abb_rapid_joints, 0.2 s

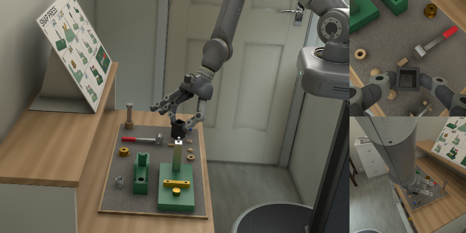R joints 37 56 44 129 17 -13 8, 539 155 844, 33 47 -82, 84 -54 3, 31, tips 0 -28 176, 30 108 170, 0 26 178, -30 110 168. Torso joints 812. Camera 389 1464 1546, 11 -88 -46, -98 -17 7
MoveAbsJ [37.3,55.9,43.6,129.1,17.1,-12.9,7.8], vmax, fine, tool0;
g_MoveTo 30.5;
Set_thumb [0.0,-28.3,175.6];
Set_index [30.3,108.0,170.3];
Set_middle [0.0,25.5,177.5];
Set_ring [-30.3,109.9,167.7];
Set_torso [811.7];

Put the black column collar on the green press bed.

MoveAbsJ [33.1,50.8,46.0,132.4,25.8,-19.0,15.1], vmax, fine, tool0;
g_MoveTo 15.6;
Set_thumb [0.0,-17.6,172.3];
Set_index [30.3,109.4,169.5];
Set_middle [0.0,9.2,172.3];
Set_ring [-30.3,102.0,172.7];
